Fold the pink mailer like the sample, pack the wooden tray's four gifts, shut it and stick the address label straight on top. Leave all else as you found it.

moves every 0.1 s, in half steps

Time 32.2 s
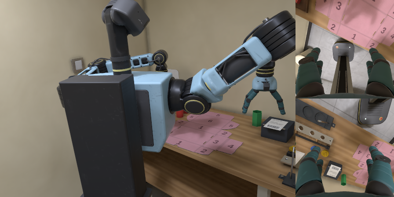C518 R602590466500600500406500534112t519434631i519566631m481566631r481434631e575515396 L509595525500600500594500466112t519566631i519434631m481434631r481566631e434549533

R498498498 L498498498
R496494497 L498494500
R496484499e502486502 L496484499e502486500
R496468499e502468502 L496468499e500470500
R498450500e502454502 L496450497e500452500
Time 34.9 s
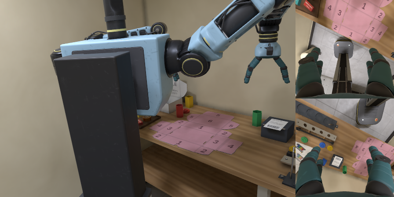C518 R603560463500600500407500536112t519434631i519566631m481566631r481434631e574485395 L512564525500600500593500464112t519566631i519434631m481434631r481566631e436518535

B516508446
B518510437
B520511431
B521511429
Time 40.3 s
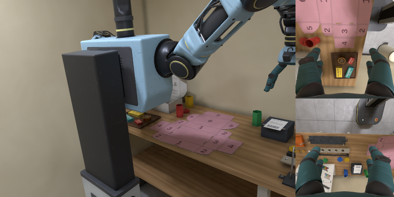C518 R606560428500600500428500569112t519434631i519566631m481566631r481434631e553485376 L507596577500600500432500427112t519566631i519434631m481434631r481566631e434517571

hold
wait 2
R498504500504500501500
R500516502510498503500e512520485
R501530506515496508500e522544475
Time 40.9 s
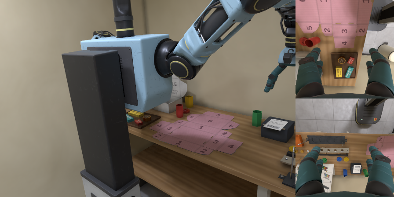C518 R606561428499600503428497569112t519434631i519566631m481566631r481434631e553486375 L507596577500600500432500427112t519566631i519434631m481434631r481566631e434517571

R502546516523490511500e535568468
R500564530530486516500e545592468
R497580552534478517500e554614471
R487592579538470519500e568632487
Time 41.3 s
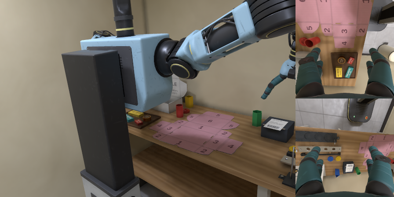C518 R606572434489598519423479560112t519434631i519566631m481566631r481434631e559500369 L507596577500600500432500427112t519566631i519434631m481434631r481566631e434517571

R475598610538460519500e581642511
R461596642536448517500e591638541
R443588668533436512500e597626574
R428574686528426504500e601612606
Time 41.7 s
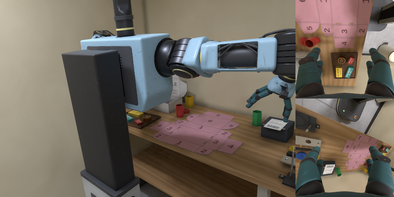C518 R599588458471590532412462529112t519434631i519566631m481566631r481434631e574522374 L507596577500600500432500427112t519566631i519434631m481434631r481566631e434516571

R413560692523418495500e595590634
R408544687516412486500e588550657
R408530669509408475500e574514669
R420518645503410464500e557480675
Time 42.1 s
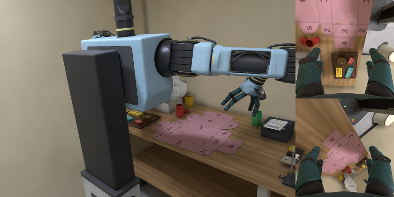C518 R585596488463590522408467479112t519434631i519566631m481566631r481434631e589534398 L507596577500600500432500427112t519566631i519434631m481434631r481566631e434517571

R436510618498416457500e538456669
R455504595494424453500e518442654
R476498573493434451500e502432633
R490494555490444452500e491432614
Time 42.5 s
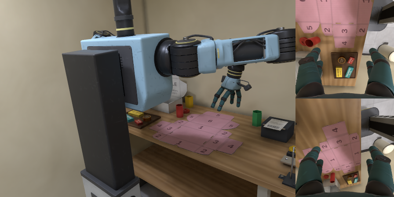C518 R578597504482598506420489442112t519434631i519566631m481566631r481434631e593526423 L507596577500600500432500427112t519566631i519434631m481434631r481566631e434516571

R503492541491454458500e486442591 L498500498
R508490527492466467500e485454567
R508492515495478479500e488470543
R503496506498490488500
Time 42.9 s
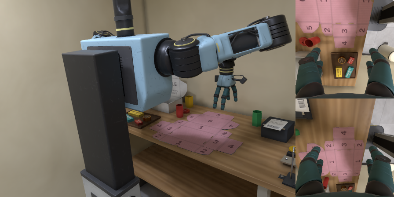C518 R580596508498600500430499428112t519434631i519566631m481566631r481434631e591517436 L507596577500600500432500427112t519566631i519434631m481434631r481566631e434516571

hold
hold
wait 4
R499498496
hold
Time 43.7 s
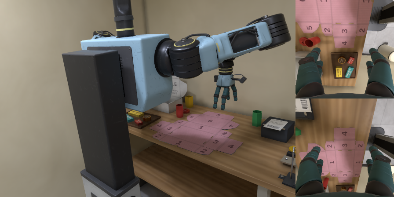C518 R580596509500600500432500427112t519434631i519566631m481566631r481434631e591516437 L507596577500600500432500427112t519566631i519434631m481434631r481566631e434517571

hold
hold
R502522498500500502500 L500522502
R506550501497500504500 L503548508498500502500
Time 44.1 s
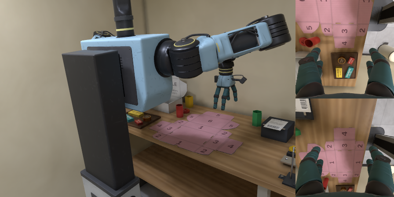C518 R580597509500600500431500427112t519434631i519566631m481566631r481434631e591517437 L507597577500600500432499427112t519566631i519434631m481434631r481566631e434517571

R514586504495500505500 L506584515495500505500
R519610507493500507500 L507610519493500507500
R521622509493500509500 L507624521491500507500
R519624507493500507500 L507626519493500505500e561560498
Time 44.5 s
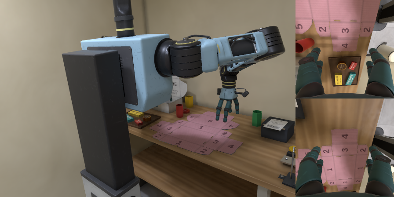C518 R583615510495600495432493427112t519434631i519566631m481566631r481434631e590525442 L508615581495600495432493427112t519566631i519434631m481434631r481566631e442524572

R515622506495500505500e480568546 L506622515495502503500e557558494
R510616501 L503614508
R506598501 L501598504
R504578499 L500578502
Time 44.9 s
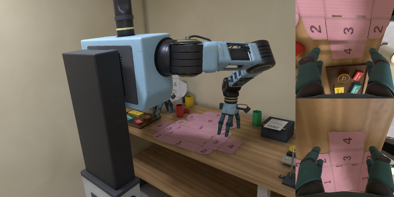C518 R585633511493599493432490427112t519434631i519566631m481566631r481434631e587536449 L509633583494600493431491428112t519566631i519434631m481434631r481566631e450534571

R502548500 L500548500
hold
L500506498
hold
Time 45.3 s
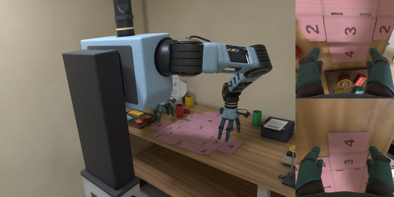C518 R585638511493600494432491427112t519434631i519566631m481566631r481434631e586540451 L509638583494600494431491428112t519566631i519434631m481434631r481566631e452538570

hold
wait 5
R498522498 L500520498
R500542498 L500542498
R500556498 L500554498
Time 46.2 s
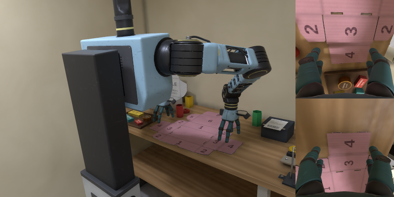C518 R585641511493600493432491427112t519434631i519566631m481566631r481434631e585542451 L509641583494600494431491428112t519566631i519434631m481434631r481566631e453540570

R500550500 L500550498
R494536503 L503536492
R484522502 L500520484
R470508482 L486508470
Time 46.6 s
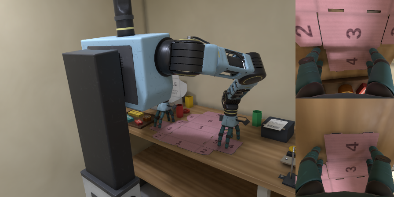C518 R585648512493600494432491427112t519434631i519566631m481566631r481434631e582547454 L510648582494600493431491428112t519566631i519434631m481434631r481566631e456544568

R458502456 L469500458
R450500439500502500500 L459498448500502500500
R447500432 L455498443
R447498432498504502500t500502501r500502501 L455498443500504500500
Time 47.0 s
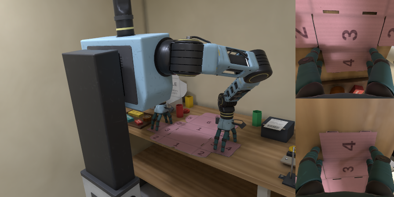C518 R578648504494600495431492428112t519433631i519566631m481566631r481432630e586544448 L504648575494600494431492428112t519566631i519433631m481433631r481566631e450542570

R446498434498504502500r500503501 L457498444i500502501m500502501
R448500434498504502500e516500458 L457500446498504500500m500501501e459504505
R448500436 L457500446498504500500i500501500e453510502
R450500439500504502500r500502501 L459500448i500501500e460510501
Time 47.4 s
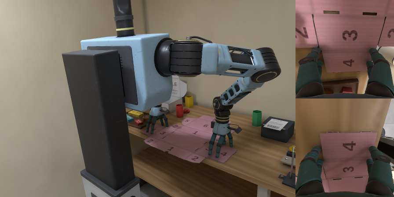C518 R569648494494600494430492429112t519434631i519566631m481566631r481433631e589542442 L497648566495600494429492430112t519566631i519433631m481433631r481566631e443542571

R455500445e509508465 L464498455500504502500m500501500e470508498
R469500463r500502501e503510474 L476500468e484502500
L486500482
L495500493
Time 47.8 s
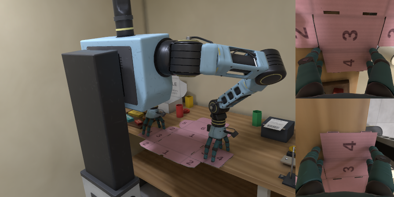C518 R563648487494600495429492430112t519434631i519566631m481566631r481434631e590543437 L493648560494600495428492431112t519566631i519434631m481434631r481566631e439542571

Rt500502500 Lm500501500
R498500498
hold
R498490498 L500482500498498500500t500495500i500506500m500506500r500495500
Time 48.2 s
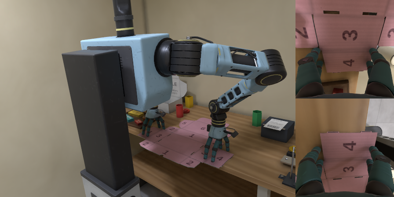C518 R563648487493600495429492430112t519435631i519566631m481566631r481434631e590543436 L493648560494600494428492431112t519566631i519434631m481434631r481566631e439542571

R500472498 L503452505498494502500i500501500
R502444500t500500501 L506426503500502500500t500495500m500505500r500495500
R505418505t500499500r500499500 L509418495506516497500t500496500i500498500m500504500r500496500
R513412510500494498500 L506434483511530491500t500494501i500512502m500510502r500491502
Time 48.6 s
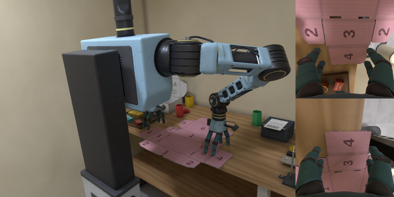C518 R564639488493600495429491430112t519435631i519566631m481566631r481435632e591539434 L494637560495600496426493433108t519559631i519435631m481441631r481559631e436538571

R524426519503480494500 L505462475514540490500t500498500i500506501m500502500r500498500
R533448527505470493500t500499500 L506484471514544488500e496488501
R536468531505464491500 L504494470514546488500t500495501i500506502m500507501r500493501e500496500
R538478531505462491500 L506494471514544488500t500501499i500500499m500498499r500501499e488506498
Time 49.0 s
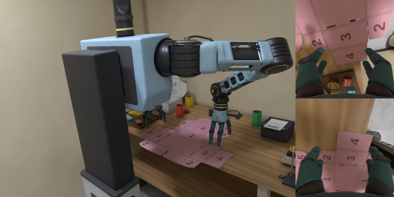C518 R569630492498600496441496420112t519434631i519566631m481566631r481434631e592534433 L495634556502600504412504453095t519555632i519444633m481446632r481555632e434535572

R536480529505464491500 L504492468514544488500t500502499
R536478529507464491500 L504490468514542488500m500495499
R535478527507464491500 L504490470514544488500t500501500
R537478527507464491500 L504490470514544488500
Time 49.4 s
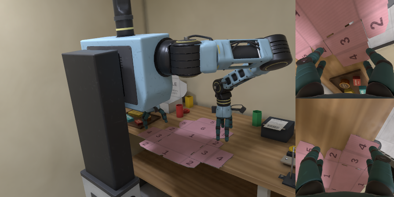C518 R576627497503600500459501409112t519434631i519566631m481566631r481434631e592532434 L496632552511599510403513477100t519558631i519442631m481442631r481558631e431536571

R536478529507464491500 L504492470514544488500
R536478529507464491500 L504492470514542488500e484512496
R535480527507466491500 L504492470514542488500e478516495
R535482525505466491500 L504490472514542488500e480512495
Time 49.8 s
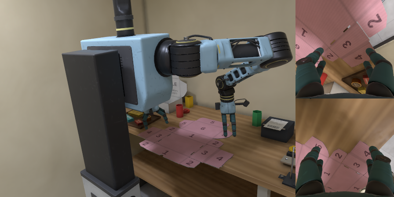C518 R582623502508600505479507403112t519434631i519566631m481566631r481434631e592530435 L497631547521597514402520503100t519558631i519442631m481442631r481558631e429538571

R537484523505466491500 L502490472514544488500e484506496
R539488521505464491500 L504490472514544488500e488504496
R540490520503464490500 L504490472514544488500e481510493
R542492516503464490500 L506494471516542488500e485516494
